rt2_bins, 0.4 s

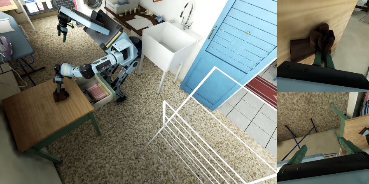R 406 -316 962, 41 0 -91, 0 100 0, 110. L 669 117 760, 50 64 -58, 16 59 79, 10. Base. Camera 645 1052 1806, -43 -40 -81, -77 62 10

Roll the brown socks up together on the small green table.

0 128 128 128 128 128 128 0 129 129 123 134 132 136 236 128 128 128
